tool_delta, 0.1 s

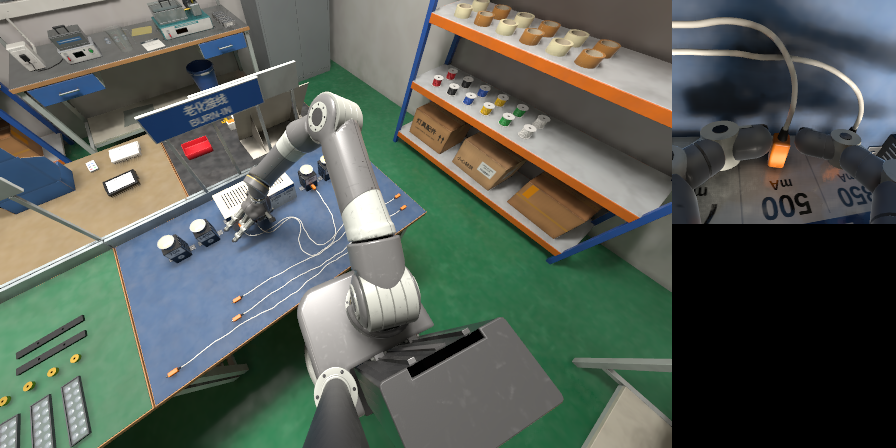R -359 864 516, -33 94 -3, -66 -26 -70, 17, tips 0 -22 158, 30 121 160, 0 19 160, -30 120 161. Base. Camera 1697, 0 86 50, 100 0 0

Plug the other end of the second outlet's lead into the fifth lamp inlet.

R503501493500500500509t500493500i500504497m500508500r500503497
